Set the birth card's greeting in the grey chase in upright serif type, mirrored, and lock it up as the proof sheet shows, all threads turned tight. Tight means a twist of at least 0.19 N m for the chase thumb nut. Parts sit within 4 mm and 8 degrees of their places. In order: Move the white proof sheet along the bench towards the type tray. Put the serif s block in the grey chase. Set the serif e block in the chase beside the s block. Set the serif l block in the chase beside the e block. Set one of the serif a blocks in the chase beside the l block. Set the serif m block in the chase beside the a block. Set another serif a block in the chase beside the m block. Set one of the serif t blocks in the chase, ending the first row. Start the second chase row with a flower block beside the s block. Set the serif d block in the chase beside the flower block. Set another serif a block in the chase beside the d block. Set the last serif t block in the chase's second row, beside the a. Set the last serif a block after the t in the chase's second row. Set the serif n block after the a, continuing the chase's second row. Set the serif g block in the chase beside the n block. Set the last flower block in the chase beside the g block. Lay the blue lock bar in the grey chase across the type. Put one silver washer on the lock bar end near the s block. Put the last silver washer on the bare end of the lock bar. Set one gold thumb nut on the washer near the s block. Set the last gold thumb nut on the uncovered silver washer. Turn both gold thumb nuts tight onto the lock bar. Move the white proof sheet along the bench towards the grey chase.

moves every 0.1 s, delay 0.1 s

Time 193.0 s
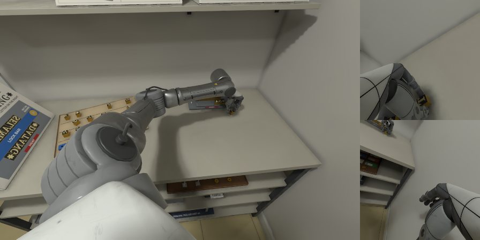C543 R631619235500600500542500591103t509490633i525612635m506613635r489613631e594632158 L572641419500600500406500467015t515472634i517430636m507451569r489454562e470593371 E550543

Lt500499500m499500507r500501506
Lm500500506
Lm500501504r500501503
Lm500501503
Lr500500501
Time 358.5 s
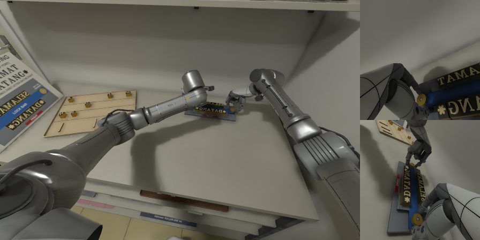C545 R569637405500600500423500564014t515530634i517573635m507547580r489543571e591590304 L513637417500600500512500401015t515471634i517427635m507453580r489456571e443604341 E518545

Rt500500499i500495500 Lt501497500i500505500
Ri500495500 Lt501497500i499500500
Ri501494500 Lt501496500
R500500498i501494500 Lt501485496i502517495m500500499r500500499
Rt500508498i501491497m500500499 Lt503470488i506534486m500500497r500500497
Rt502526492i504475490m500500497r500501498 Lt505458478i509544476m500500496
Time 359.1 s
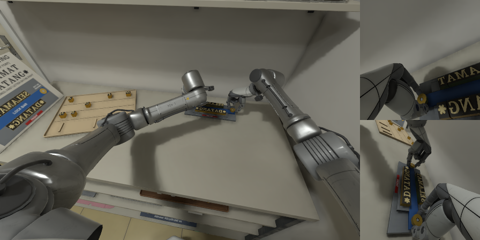C545 R569637406500600500423500564012t515530634i517568636m507547580r489543571e591590304 L513637417500600500512500401007t516466634i516431635m507453579r489456570e443604341 E518545

Rt505540482i508462479m500500496r500500497 Lt505459478r500500497
Rt506543479i509459477r500500497 Lt505458478i508543476m500500497r500500497
Rt506543479m500500497r500500497 Lt505459478m500500497r500500497
Rt505542479m500500497r500500497 Lt505459478m500500497r500500497
R499499498500501500500t505542479i509458476m500500497r500500497 L501499499500501500500t505459478m500500497r500499497
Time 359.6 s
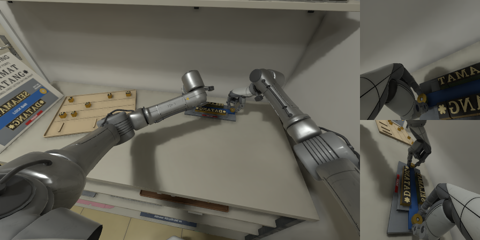C545 R569637406500600500423500564008t516533633i517567635m507548576r489543567e591590304 L512638416500600500512500401006t516465634i517432635m507453574r489456565e443604341 E518545

R499500498500508500500t505542479m500500497r500501497 L501499499500507500500t505459479m500500497r500499497
R499500497500515500500t505542479m500500497r500501497 L501499499500515500500t505459479m500500497r500499497
R499500497500518500500t505542479m500500497r500501497 L501499499500519500500t505459479m500500497r500499498
R499500498500519500500t505541479m500500497 L501499499500518500500t505459478m500499497
R499499498500519500500t505541479m500500497r500501498 L501499499500515500500t505459478r500498499
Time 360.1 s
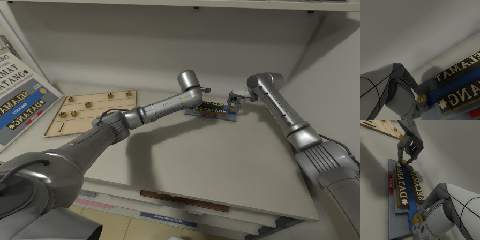C545 R569637405500600500439500579007t516533633i517567635m507548571r489545562e594595301 L513638417499600500491500400006t516465634i516432635m507453569r489455561e439603341 E518545

R499499498500519500500t505542479m500501497 L501499499500512499500t505459479m500499499
R498499498500519500500t505541480r500502499 L501499499500510499500t505459479
R498499498500519500500t505541479 L501499499500510500500t505459478
R498500498500519500500t505541480 L501499499500510500500t505459479
R498499498500519500500t505541479 L501499499500510499500t505459479e494493503
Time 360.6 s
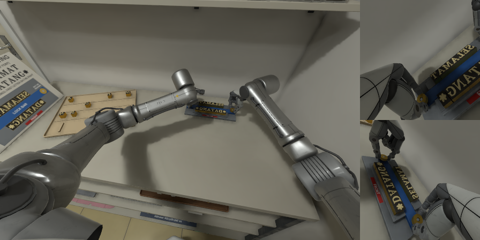C545 R569637405500600500469500595008t516534633i517567635m507549568r489547560e593602297 L512638417499600500471500404007t516465634i516432635m507452568r489453560e434602341 E518545

R498499499500519499500t505541480 L501499499500510499500t505459479
R498499499500519499500t505541480 L501499498500510500500t505459478
R498499499500519500500t505541479 L501499498500510500500t505459479
R498499499500519500500t505541479 L501499499499510500500t504459479
R498499499500519500500t505541479 L501499499499510499500t504460479
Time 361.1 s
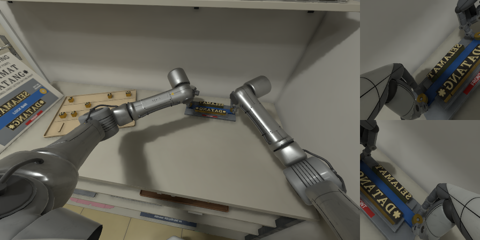C545 R569638405500600500504500600008t516534633i517567635m507549568r489547560e589607296 L512638417499600501455500411006t516464634i516431635m507452568r489453560e430599342 E518545

R498499499500519500500t505541479e491497505 L501499499500510499500t504460479
R498499499500519499500t505541479e495493506 L501499498500510500500t504459479
R498499499500519499500t505541480 L501499498500510500500t504460479
R498499499500519500500t505541480 L501499499500510500500t504460479
R498499500500518500500t505541480 L501498499500510500500t504460479
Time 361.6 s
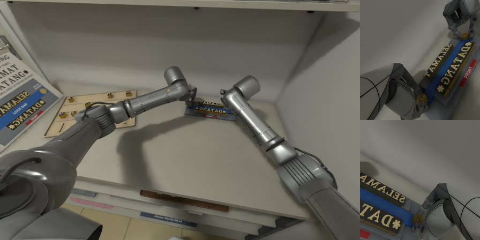C545 R569638405500600500538500593008t516534633i517567635m507549568r489547560e584607297 L512638417500600501440500420007t516464633i516431635m507452568r489453560e427597342 E518545

R498499500500514500500t505541480 L501499498499510500500t504460479
R498499500500510500500t505541480 L501499498499510500500t504460479
R499499499500509500500t505541479 L501499498500510500500t504460479
R499499499500508500500t505541479 L501499499500510500500t504460479
R499499500500508500500t505541479 L501499499500511500500t504460479
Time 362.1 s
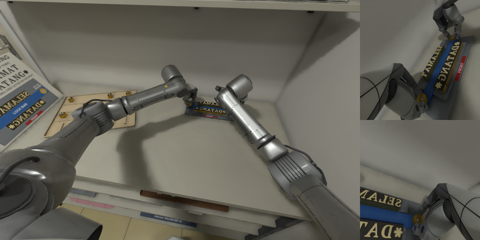C545 R569638405500600500557500582008t516534633i517567635m507549568r489547560e579606300 L512638417500600501427500431006t516464633i516431635m507452568r489453560e426595343 E518545

R499499500500508500500t505541480 L501499499499511500500t504460479
Rt505541479 L501499499499510500500t504460479
Rt505541479 L501499499500510500500t504461479i510545475
Rt505541479 L501499499500511500500t503460480i509545476
Rt505541480 L501499499500510500500t503460479i509545475
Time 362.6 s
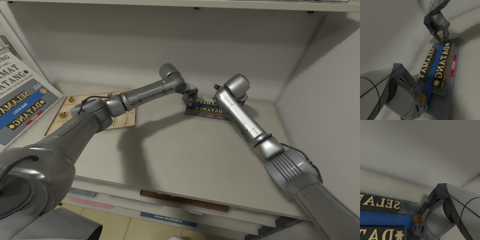C545 R569638405500600500564500577008t516534633i517567635m507549568r489547560e576605301 L512638417500600500417501445007t516464633i516430635m507452568r489453560e426592345 E518545

Rt505541480 L501499499500507501500t503460479
Rt505541479 Lt503460479
Rt505541479 Lt503460480
Rt505541479 Lt503460480
Rt505541480 L501499499499502500500t503460480
Rt505541480 L501499499499505500500t503460480
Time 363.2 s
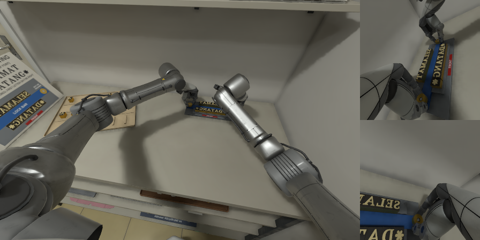C545 R569638405500600500564500577008t516534633i517567635m507549568r489547560e576605301 L512638417500600500413500451007t516464633i516430635m507452568r489453560e426591345 E518545

Rt505541479 L501499499500508500500t503460480
Rt505541479 L501499499500510500500t503460480
Rt505541479 L501499499500510501500t503460479
Rt505541479 L501499499500510501500t503460480
Rt505541480 L500499499500510501500t503460480
